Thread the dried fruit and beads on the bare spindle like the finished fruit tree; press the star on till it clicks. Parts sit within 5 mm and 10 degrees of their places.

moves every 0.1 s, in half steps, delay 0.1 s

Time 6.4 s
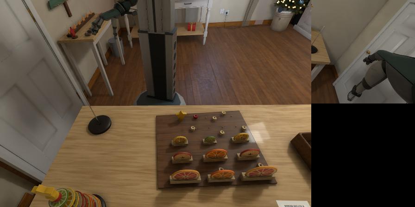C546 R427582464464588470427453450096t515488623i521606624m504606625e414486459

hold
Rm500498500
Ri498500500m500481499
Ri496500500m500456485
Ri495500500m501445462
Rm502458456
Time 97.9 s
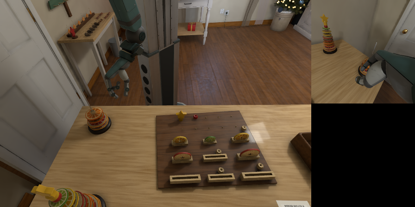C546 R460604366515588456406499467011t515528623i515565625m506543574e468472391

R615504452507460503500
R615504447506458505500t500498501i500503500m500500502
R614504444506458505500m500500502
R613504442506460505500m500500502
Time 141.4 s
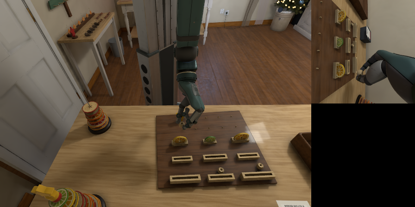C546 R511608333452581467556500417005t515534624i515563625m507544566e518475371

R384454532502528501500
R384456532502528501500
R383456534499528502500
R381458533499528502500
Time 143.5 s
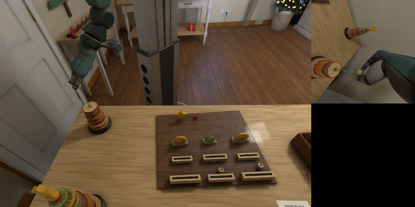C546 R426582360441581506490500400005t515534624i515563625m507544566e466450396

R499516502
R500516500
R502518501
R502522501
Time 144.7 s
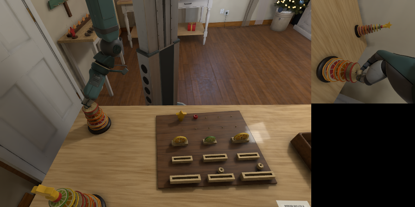C546 R425607360441581506490500401005t515533624i515563625m507544566e464474394

Rt500497500i500503500
Rt500495500i500505500
Rt500492500i500507500m500499503
Ri500503500m500498504
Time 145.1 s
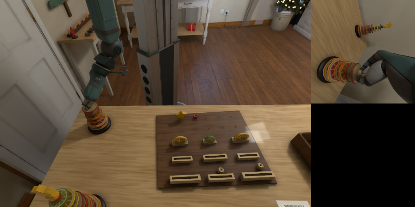C546 R426608360441581506490500400011t515529625i515567626m507544567e464476394

Rt500496500m499500506
Rm499501505
Rm500500502
Rm500500502
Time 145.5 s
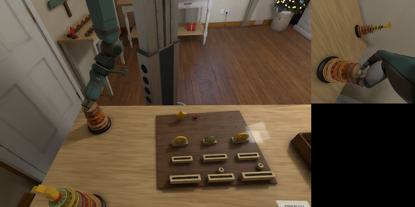C546 R426608360441581506490500400017t515524625i515570626m506543573e464476394

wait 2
R513484500
R525468498500496500500
R535458496500494500500
R544458496499494497500t501501500i500499500
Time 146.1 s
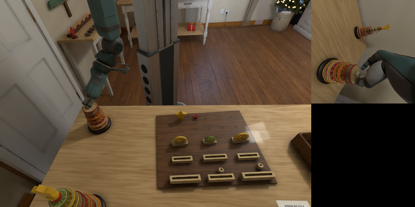C546 R428605360441581505491500400017t515524625i515569626m506543574e465472393

R566462491494496493500t501505499i500495499m500501499
R586470485492496488500t501503500i500497500m500501500
R602480479492496483500t500504499i500496499
R609490478493496481500t500499500i500501500m500500501
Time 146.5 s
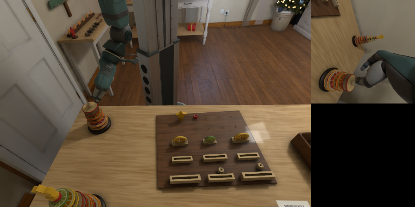C546 R442596358446584500495497400013t515527624i515566625m506544573e471463389

R612498477492496479500t500499500i499500500
R613504475492496479500i500501501
R613506475495494478500
R613510475495494478500
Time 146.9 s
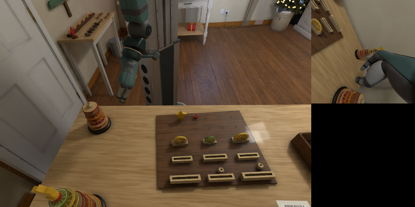C546 R467596353459591494497492400013t515527624i515567625m506544574e484460381

R613512475495496478500
R615514476497496477500
R615514476499494478500
R614516473499494478500
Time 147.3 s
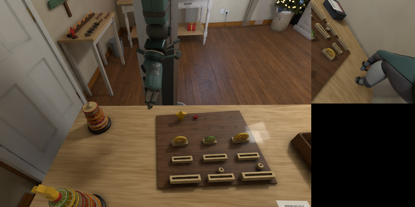C546 R491598347475596490499489401013t515527624i516567626m506544574e499462375

R614516473499496478500
R613518475502496477500
R613520475504496478500
R613520475504496478500
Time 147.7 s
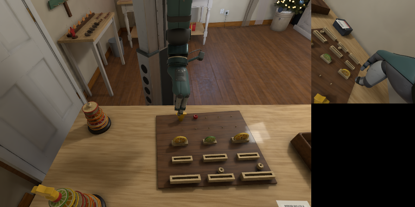C546 R515602342491599490501490401013t515527624i516567626m506544574e515464371

R613520475506498478500
R613524475506498478500
R612528477505498480500
R609532478507500481500
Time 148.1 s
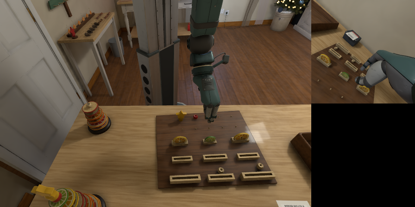C546 R540607337507600494501494400013t515527624i516567626m506544574e532469371

R602540479508500484500
R592544481507500485500
R565542488505500489500
R540536494
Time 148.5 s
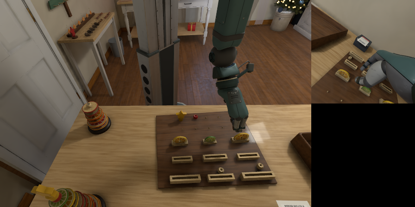C546 R562616332519598499501499400013t515527624i516567626m506544574e545478373

R519522498
hold
hold
hold
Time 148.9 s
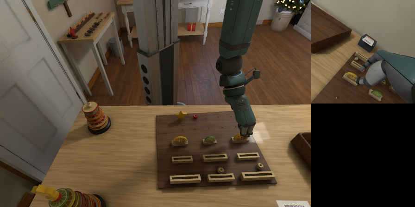C546 R568621331522598500501500400013t515527624i516567626m506544574e548483375

R504518502500500500500
R508536502
R511540501500498500500
R509534500t500504500i500494499
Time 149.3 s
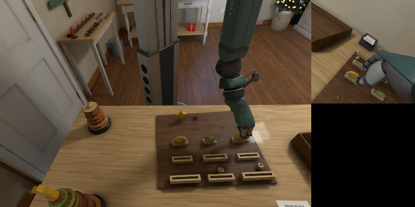C546 R568625332522598501501500400013t515527624i516567626m506544574e548487376

R504520502
Rt500504500i500494500
Rt500504500i500496500
Ri500496500
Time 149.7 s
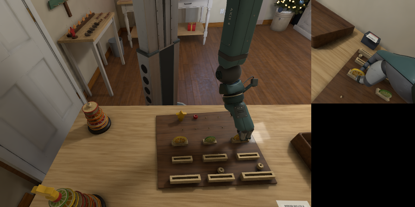C546 R570629332522598501502500400007t515530624i516561625m506544574e548492377

Rt500504500i501495500
Rt500504500i501495500
Rt500504500i501495500
Rt499504500i500495500
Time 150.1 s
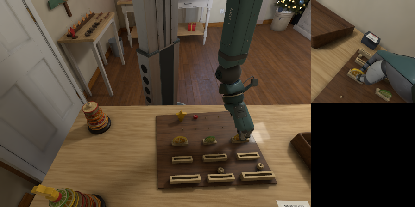C546 R570629332522598501502500400000t516535624i516556626m506544574e548492377

Rt499504500i500496500
Rt500502499i500497498
R500502500t501506498i501493497m500500498
Rt501510496i502490495m500500497
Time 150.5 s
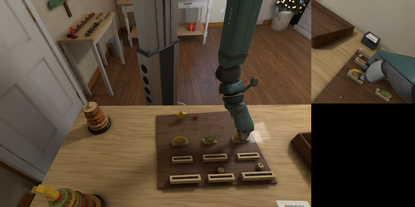C546 R570629332522598501502500400000t515537625i516553626m506544574e548492377

Ri502491496m500500497
R500496500t501510497i502490497m500500497
R500478500m500500497
R497458501498502499500t501509497m500500497
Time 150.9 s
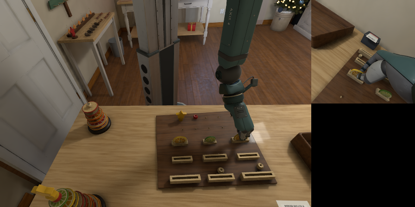C546 R569629332522598501502500400000t515538624i517553625m506544571e548492377

R482452505501510494500
R463454509503524488500i501490496m500500497
R433456516503540479500
R411456521503554470500
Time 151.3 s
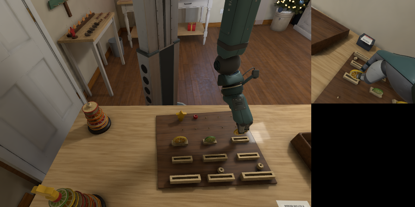C546 R566620333526596499494501400000t515538624i517552626m506544568e546482374

R399460524502562466500m500500497
R393464526501564465500
R393466528499564464500
R394470528497566463500m500501498
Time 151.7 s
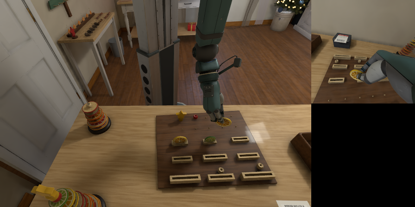C546 R546610337545588484452509413000t515538624i517552625m506544564e533475371

R394472528494566464500
R394474528494564464500
R396474529492564465500
R396476529490564465500
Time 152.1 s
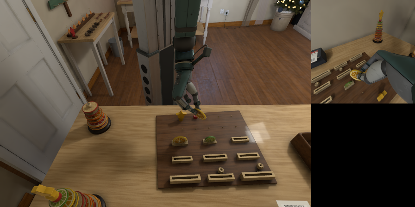C546 R524603342553573456421525444000t515538624i517552625m506545562e517473371

R396476529488564464500
R398476530485564465500
R398478530484564464500
R399478528481564465500
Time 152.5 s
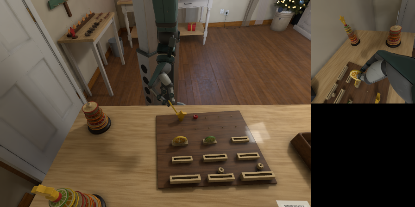C546 R502597347542554427412545483000t515538624i517552625m506545562e500472374

R397478527481564465500
R397478527479562464500
R397480527476562465500
R395480527474562466500
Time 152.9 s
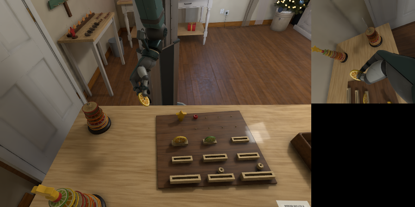C546 R479591352514533407427568513000t515538624i517552625m506545562e486470379

R395480527472560465500
R395480527471560467500
R393482526469558468500
R393486526469558468500
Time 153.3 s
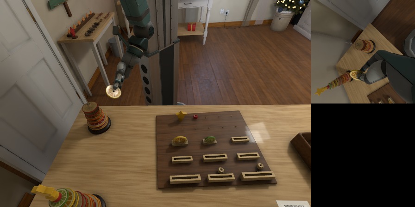C546 R455586357476515404457587524000t515538624i517552625m506545562e474468387

R403492524470552471500
R416498519473544477500
R441506514481530485500
R463514509487518490500
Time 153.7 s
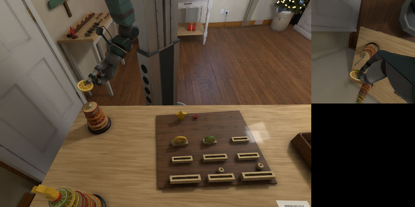C546 R433584362443503418485598513000t515538624i517552625m506545562e465466394

R482510505494510495500
hold
Rt503509497
hold
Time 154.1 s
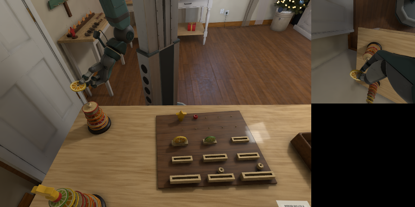C546 R428585364436501423491599508000t515538624i517552625m506545562e463468395

hold
R500500500
R500504500503500497500
R501508498511500490500
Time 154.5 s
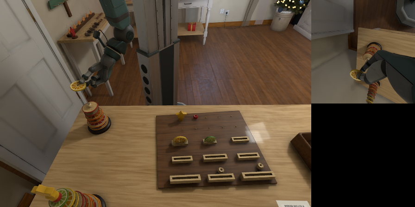C546 R428585364436501423491599508000t516537624i517552625m506545562e463468395

R501512498511500490500
R502516501
R502520501501500498500
R500524500501500498500
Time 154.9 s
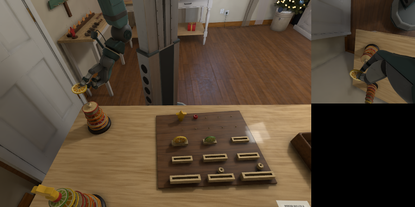C546 R428588364437509423496599514000t516537624i517552625m506545562e463467395

R500532500508500493500
R500546500516500485500
R500550500519500482500
R498542499516500483500
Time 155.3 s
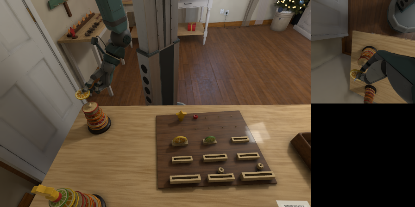C546 R428596364438517424502598520000t516537624i517552625m506545562e463471395

R500528500512500488500t501505499i501495499
R500512500t499500500i500499500
R500502500t500498500i500502500
Rt500496500i499505500
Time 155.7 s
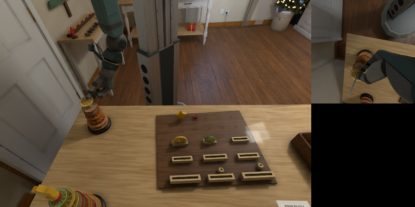C546 R428603364440528426510595528000t516537624i517553626m506545562e463473395

Rt501496500i499508501
Ri499508501
Ri499506500
Rt500497500i499504499
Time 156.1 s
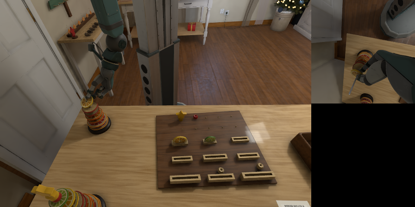C546 R428603364440529426510595528001t516534624i516555626m506545562e463472395

hold
Rt500497500i500502499
hold
hold
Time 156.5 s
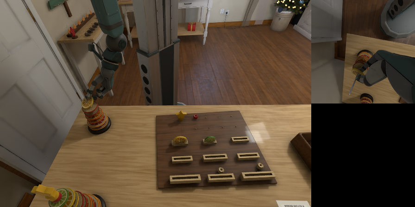C546 R428603364440528426510595528004t516533624i516558626m506545562e463472395

R513500515t499497501
R526500530
R536502527502496501500t500502500i500502499m500500502
R543504516505488504500t499498500i499508500m500499507
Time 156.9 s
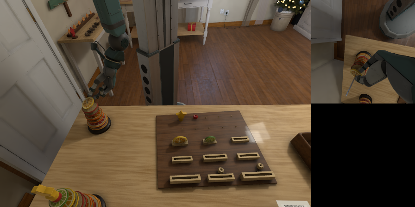C546 R431603367439528426510595528007t516530624i516558626m506545562e463472395

R560508494507474508500t499495500i499511500m500499505
R574512473512460512500m500499507
R585516458514450517500t500496500m500500505
R593518450515444520500m500500505
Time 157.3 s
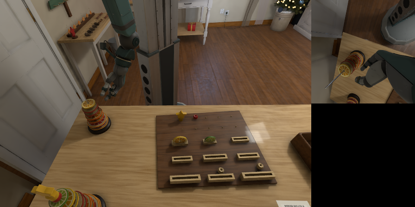C546 R444605366452530417499594535014t515526624i515568626m507544569e468474391

R596518445515442520500
R596516441515440520500m500500502
R596518439514440522500
R596518439511440523500
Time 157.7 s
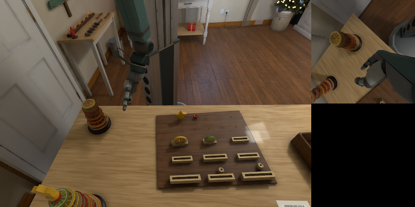C546 R465609354486535408468587538017t515525624i515569626m507543573e480478383

R595516436510440522500
R595516436510440522500
R595518436509442524500
R596518434507442523500
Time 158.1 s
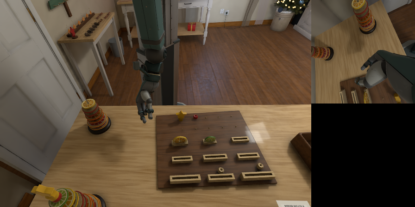C546 R487613341520544412440576524017t515525624i515569626m507543574e494482376

R596516434506442525500
R598516435506442525500
R598518435504444524500
R599520433504444526500
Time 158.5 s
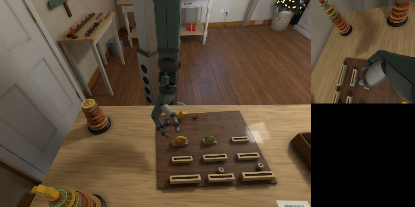C546 R508617327546554430422562497017t515525624i515569626m507543574e509485373

R598522435502444525500
R595522436502448525500
R589524442501452522500
R579524448500458520500
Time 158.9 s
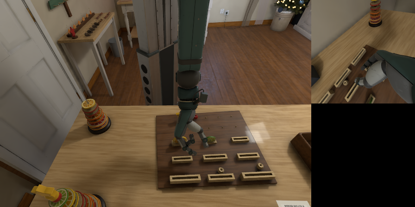C546 R530623314559566453420547464017t515525624i515569626m507543574e522491373

R557526462500470515500
R535524476498482508500
R516514490498492504500
R503504497
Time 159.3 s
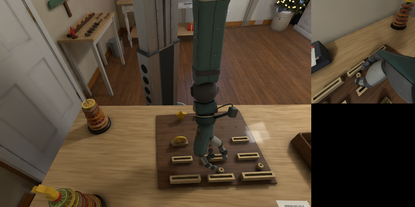C546 R543628306561573468426538445017t515525624i515569626m507543574e529500375

hold
hold
R500518500
R500534500
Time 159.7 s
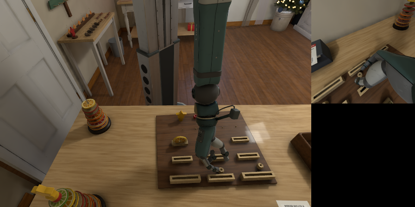C546 R543629305561573468426538444017t515525624i515569626m507543574e529501376

R508532502500498500500
R516518503
R523508506500496500500
R528504511500494500500
